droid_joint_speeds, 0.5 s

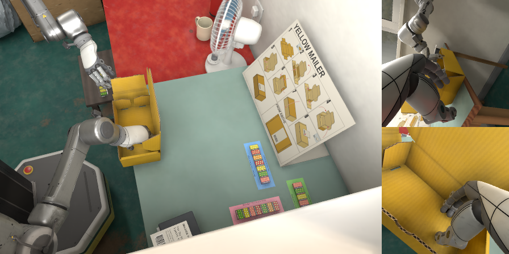R joints 14 23 -59 103 -8 -71 65, 496 -73 799, -2 0 -100, 100 7 -2, 40, tips 14 22 134, 25 79 136, 6 79 136, -11 79 131. L joints 23 66 -79 114 32 5 -36, 451 189 855, 56 -31 -77, 21 95 -24, 49, tips 13 -18 134, 25 -84 135, 6 -84 135, -11 -83 132. Torso joints 864. Base. Camera 499 -553 1823, 17 43 -89, 96 -29 4

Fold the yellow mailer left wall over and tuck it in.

[0.00, 0.00, 0.00, 0.01, 0.00, 0.00, 0.00, 0.62, 0.000, 0.000, 0.000, -0.002, -0.002, -0.001, 0.000, 0.000, 0.000, 0.000, 0.000, 0.000, 0.81, -0.13, -0.45, 0.11, 0.68, -0.50, 0.37, 0.52, 0.000, 0.000, 0.000, 0.000, 0.000, 0.000, 0.000, 0.000, 0.000, 0.001, 0.001, 0.000, -0.001, 0.000, 0.000, 0.000]
